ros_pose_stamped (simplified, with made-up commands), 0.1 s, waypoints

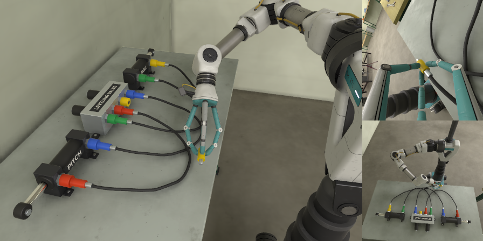R 377 -51 67, -11 75 -66, 11 -65 -75, 15, tips 0 -13 197, 15 7 198, -12 4 199. Base. Camera 295 543 644, 19 -77 -61, -97 -24 0
pose: {position: {x: 0.3768, y: -0.0510, z: 0.0673}, orientation: {x: -0.907, y: -0.075, z: 0.028, w: 0.414}}
gripper: {position: 0.0153}
thumb: {thumb_x: 0.0000, thumb_y: -0.0129, thumb_z: 0.1967}
index: {index_x: 0.0148, index_y: 0.0068, index_z: 0.1982}
middle: {middle_x: -0.0124, middle_y: 0.0039, middle_z: 0.1986}
base: {forward: 0.0000, left: 0.0000, turn_left: 0.000}

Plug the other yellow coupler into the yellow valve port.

pose: {position: {x: 0.4113, y: -0.0802, z: 0.0958}, orientation: {x: -0.907, y: 0.041, z: -0.028, w: 0.419}}
gripper: {position: 0.0429}
thumb: {thumb_x: 0.0000, thumb_y: 0.0145, thumb_z: 0.1857}
index: {index_x: -0.0283, index_y: -0.0171, index_z: 0.1733}
middle: {middle_x: 0.0325, middle_y: -0.0162, middle_z: 0.1727}
base: {forward: -0.0001, left: -0.0005, turn_left: 0.000}
